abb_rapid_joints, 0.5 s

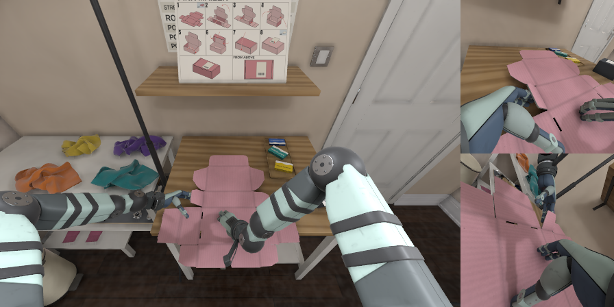R joints 107 0 33 115 11 47 -35, 440 14 794, 18 3 -98, 79 59 16, 81, tips 12 -10 103, 18 89 104, 3 92 104, -11 90 102. L joints 100 44 28 90 -19 -19 -16, 514 156 833, -26 -79 -56, -96 16 22, 81, tips 13 11 103, 17 -90 104, 4 -90 105, -11 -90 102. Torso joints 715. Base. Head 0 42. Camera 134 1 1456, 74 0 -67, 0 -100 0
T_ROB_R: MoveAbsJ [107.0,0.3,32.7,114.7,11.0,47.3,-35.0], vmax, fine, tool0;
T_ROB_R: g_MoveTo 80.6;
T_ROB_R: Set_thumb [11.7,-10.0,102.9];
T_ROB_R: Set_index [17.7,89.0,104.3];
T_ROB_R: Set_middle [2.8,91.8,104.3];
T_ROB_R: Set_ring [-10.5,89.9,102.2];
T_ROB_L: MoveAbsJ [99.9,44.3,28.4,89.6,-19.5,-18.6,-15.7], vmax, fine, tool0;
T_ROB_L: g_MoveTo 80.6;
T_ROB_L: Set_thumb [12.6,10.5,103.2];
T_ROB_L: Set_index [16.9,-89.8,103.9];
T_ROB_L: Set_middle [3.6,-90.1,104.9];
T_ROB_L: Set_ring [-10.5,-90.1,102.1];
Set_torso [715.5];
Set_base [0.0,0.0,0.0];
Set_head [0.1,41.9];

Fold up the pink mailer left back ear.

T_ROB_R: MoveAbsJ [106.7,2.3,33.3,109.8,10.9,33.7,-34.2], vmax, fine, tool0;
T_ROB_R: g_MoveTo 73.9;
T_ROB_R: Set_thumb [16.1,-5.4,103.8];
T_ROB_R: Set_index [17.8,89.0,104.3];
T_ROB_R: Set_middle [3.8,86.2,105.5];
T_ROB_R: Set_ring [-10.6,89.9,102.2];
T_ROB_L: MoveAbsJ [102.6,39.1,24.7,85.4,-22.7,-27.3,-34.1], vmax, fine, tool0;
T_ROB_L: Set_thumb [12.6,10.3,103.3];
T_ROB_L: Set_index [18.7,-88.7,103.9];
Set_torso [714.4];
Set_base [0.2,0.1,0.0];
